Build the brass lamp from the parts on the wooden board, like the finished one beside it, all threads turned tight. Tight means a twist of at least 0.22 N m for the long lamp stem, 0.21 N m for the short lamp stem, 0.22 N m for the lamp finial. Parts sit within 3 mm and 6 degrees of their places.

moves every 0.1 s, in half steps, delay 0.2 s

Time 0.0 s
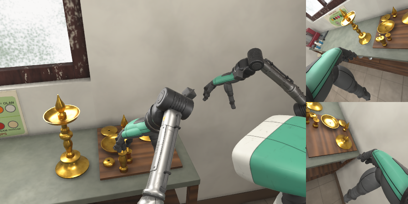C529 R569633487500600500418499558096t515488623i521606624m504606625r487607622l472604602e656637479 L498620398501600500581500441096t515512623i521394624m504394625r487393622l472396602e504614310

hold
R502490498 L504490498e493506509
R506472495502500502500e490490503 L506472495500500502500e484510524
R506452495e482482506 L506452495e483504536
R504446498e476476506 L504444498e489494537
R502446500e476470504 L502448500500500500500e495490537
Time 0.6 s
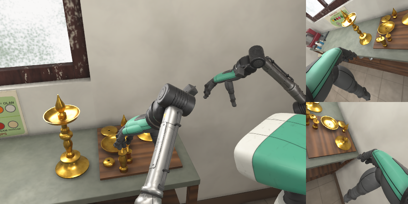C529 R569627487499600501418498558096t515488623i521606624m504606625r487607622l472604602e654635479 L499615398500600500581501441096t515512623i521394624m504394625r487393622l472396602e502615315

R500462500e482476502 L500464500e497492528
R496472502500500498500e484480499 L496472502e498496526
R494482503500500498500e486484497 L494480505e501492516
R496496502e486500499 L494496505498500498500
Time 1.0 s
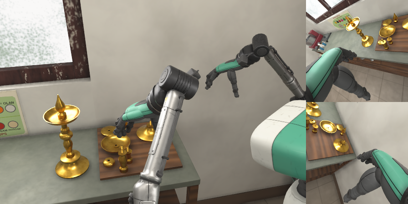C529 R570618487499600501418498558096t515488623i521606624m504606625r487607622l472604602e650630480 L499606398500600501581501441096t515512623i521394624m504394625r487393622l472396602e501613321

R496504502 L496504502
R498506502500500498500
hold
R500496498
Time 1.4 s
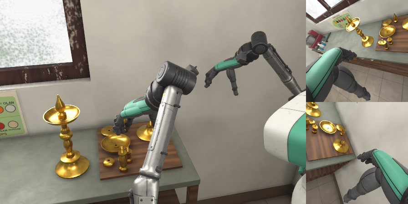C529 R569618487499600501418499558096t515488623i521606624m504606625r487607622l472604602e649630479 L499606398501600500581499441096t515512623i521394624m504394625r487393622l472396602e501613322

hold
B504501504
B510502510
B517503516
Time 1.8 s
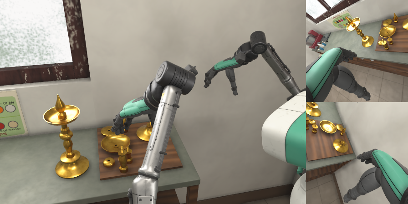C529 R568618487499600501418499557096t515488623i521606624m504606625r487607622l472604602e647630480 L498605398500600500581500441096t515512623i521394624m504394625r487393622l472396602e501613322

B523505522
B529506527
B533507531
B535508534
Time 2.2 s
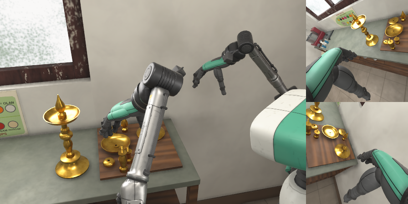C529 R552618487500600501415499552096t515488623i521606624m504606625r487607622l472604602e631630485 L487605394500600500584500446096t515512623i521394624m504394625r487393622l472396602e494613318

B536509536
B536508536
B535508534
B533507532
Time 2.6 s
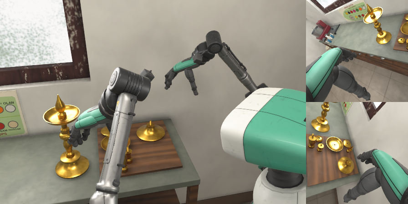C529 R524618485500600501410499544096t515488623i521606624m504606625r487607622l472604602e603630490 L469606386501600500589499455096t515512623i521394624m504394625r487393622l472396602e484613311

B530506528
B525505524
B518504518
B511503512
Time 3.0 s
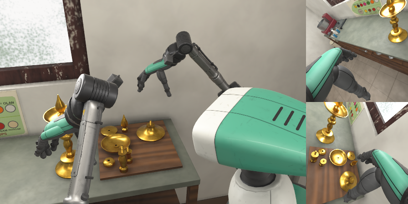C529 R501618481500600501407500536096t515488623i521606624m504606625r487607622l472604602e580630493 L454606378501600500593499462096t515512623i521394624m504394625r487393622l472396602e476613304

hold
hold
hold
hold
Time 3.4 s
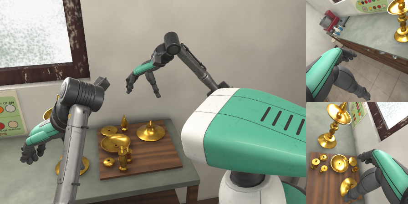C529 R496618480500600501406500534096t515488623i521606624m504606625r487607622l472604602e574630493 L451605375501600500593499464096t515512623i521394624m504394625r487393622l472396602e474613302

hold
hold
hold
hold
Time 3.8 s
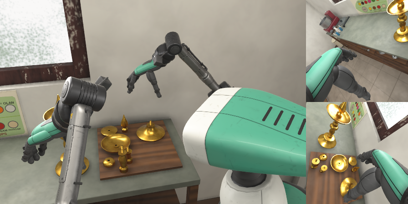C529 R496618480500600501406499534096t515488623i521606624m504606625r487607622l472604602e574630493 L451606376501600500593499464096t515512623i521394624m504394625r487393622l472396602e474613302

hold
Rr500499500
Ri501500500m501500500r500480501l501492504
Ri502500500m502500500r501448487l503463506
Ri502500500r502439457l507440486
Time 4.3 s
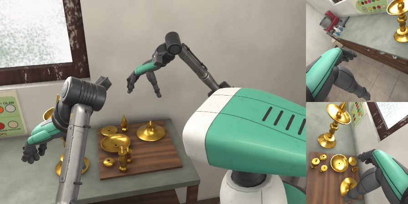C529 R496618480500600501406499534096t515488623i521606624m504606625r487605622l472604602e574630493 L451605376501600500593499464096t515512623i521394624m504394625r487393622l472396602e474613302

Rr502461448l506449460
Rr502488463l507477456
Rr501499489l501496476
Rr500500498l500500492
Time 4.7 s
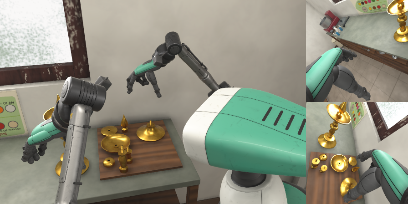C529 R496618480500600501406499534096t515488623i523605624m506606625r489541582l479542588e574630493 L451605376501600500593499464096t515512623i521394624m504394625r487393622l472396602e474613302

R498502502t500501500m500499500r500500498
R491510509l500500498
R480522518500502500500r500500498l500500498
R463536531l500500498 L500500500
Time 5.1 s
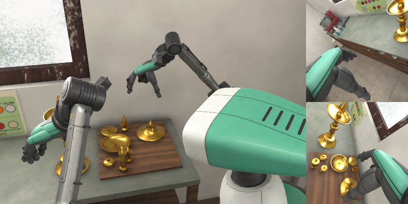C529 R496618480500600501406499534096t515488623i523606624m506606625r490540568l479539563e574630493 L451605375501600500593500464096t515512623i521394624m504394625r487393622l472396602e474613303

R450548543500504500500
R438558552500504500500l500500499
R435562554500504500500
R433564556500504500500
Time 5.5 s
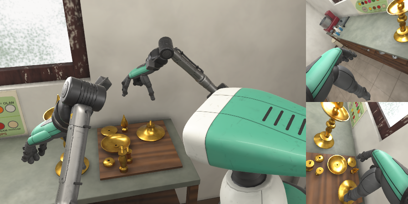C529 R489625486500600500407500536096t515489623i523606624m506606625r490540567l479539561e573632493 L451605375500600500593500464096t515512623i521394624m504394625r487393622l472396602e474613302

R433566558502504500500
R431566558502504502500
R431566556500504502500
R431566556500504502500
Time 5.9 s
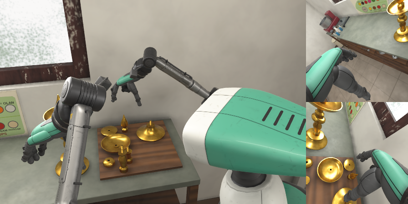C529 R475638498501600500408501538096t515489623i523606624m506606625r490540567l479539560e568637492 L451605376500600500593500464096t515512623i521394624m504394625r487393622l472396602e474613302

R433566556502504502500e455510486
R438558552502504502500e456506484
R448548545502504502500
R459536532
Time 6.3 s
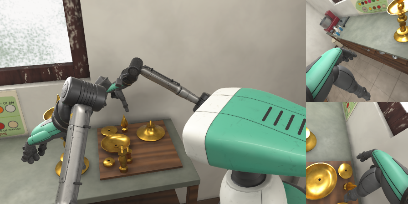C529 R459653511501600500409501541096t515489623i523606624m506605625r490540567l479539560e556640489 L451606376500600500593500464096t515512623i521394624m504394625r487393622l472396602e474613302

R472524523502504502500
R485510511
hold
R500498500500500500500
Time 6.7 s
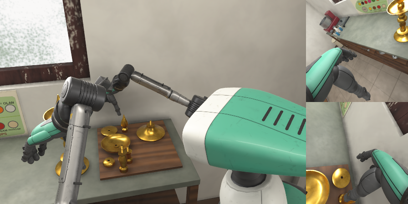C529 R452660517501600500410501543096t515489623i523606624m506605625r490540567l479539560e551641486 L451606376500600500593500464096t515512623i521394624m504394625r487393622l472396602e474613302

hold
hold
hold
hold
hold
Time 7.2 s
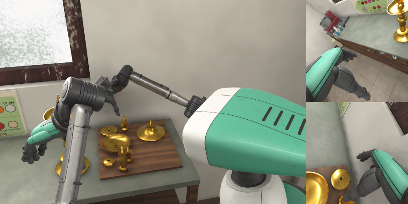C529 R451661517500600500410500543096t515489623i523606624m506605625r490540567l479539560e550640486 L451606376501600500593499464096t515512623i521394624m504394625r487393622l472396602e474613302

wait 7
R502514500t500502501i500497501m500497500
R500532500t500501501i500498501m500498500
R500552500
R498566500t500499500i500501500m500501500
R500572500500498502500
R500568498m500502500
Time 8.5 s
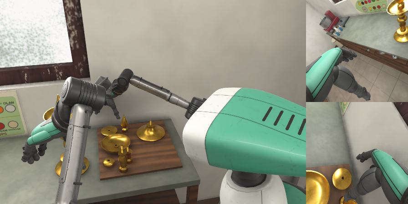C529 R451668517500600500410500543096t515490624i523604625m506604625r490540567l479539560e552645486 L451606376501600500593499464096t515512623i521394624m504394625r487393622l472396602e474613302

R500552498
R500536500
R500516500
R500506500
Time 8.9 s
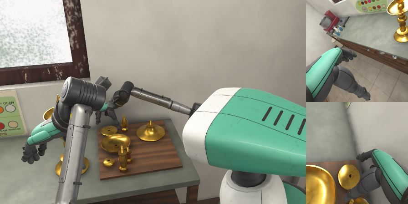C529 R451681517499600500409500542096t515489623i523603625m506605625r490540567l479539560e554649486 L451606376501600500593499464096t515512623i521394624m504394625r487393622l472396602e474613302

hold
hold
hold
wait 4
R502508500t500504501i501500500m500499500r500500499
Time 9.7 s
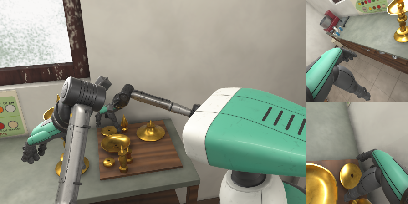C529 R451682517499600500410500543096t515489623i523603625m506605625r490540567l479539560e554650486 L451606376501600500593499464096t515512623i521394624m504394625r487393622l472396602e474613302

R504518500t500509503i500498501m500497501r500501498l500501498
R502524500t500504501i500499500m500498500r500501500l500500499
R502520500i500497500m500496500
R502512500r500500501
Rt500504501i500498501r500500499
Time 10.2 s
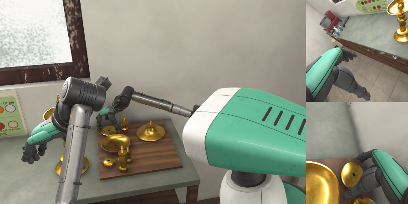C529 R451685517499600500409499543093t515495625i523601626m506603626r490540565l478539559e554651486 L451606376501600500593499464096t515512623i521394624m504394625r487393622l472396602e474613302

Rt500514502i500494501m500494500r500500497l501501498
R500500500t500501500i500496500m500496500r500499500l501500500
Rt500497498i500499499m501496500r500500501l500500501
Rt500496498i500500499m501495500
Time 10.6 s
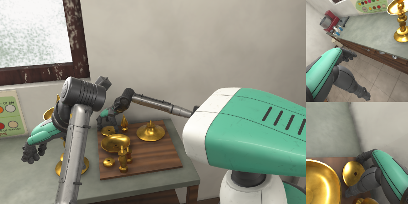C529 R451687517499600500409500543083t515500626i523598627m506599626r490541565l479539559e555651486 L451605375501600500593499464096t515512623i521394624m504394625r487393622l472396602e474613302

Rt500500499i500497500
Rt500503500i500496500m500495500
Rt500504500i500496500m500495500
Rt500504500m499500500
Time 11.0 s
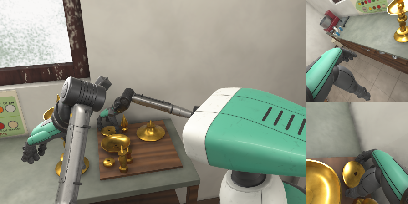C529 R451687517499600500410499543077t515500625i523592626m507592625r490540566l478539560e555651486 L451606376501600500593499464096t515512623i521394624m504394625r487393622l472396602e474613302

Rt500504500i500502500m500501500
Rt499500500i500501500m500499500
Rt500509500i500496500m500495499r500500499l501500499
Rt501518500i500490500m500490499r500500497l501500497
Rt501523499i499488500m500488499
Rr500500497l501500497
Rt501524498i499488500m500487499r500500497
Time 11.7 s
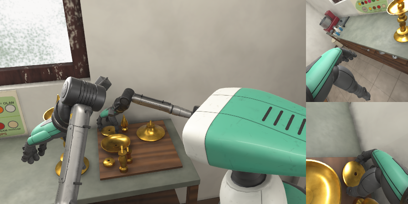C529 R451687517499600500410500543071t515505625i524590626m506590625r490540564l479539558e555651486 L451606376501600500593499464096t515512623i521394624m504394625r487393622l472396602e474613302

Rr500500497l500500498
Rr500500497l500500498
hold
R500490500r500501497l500501498
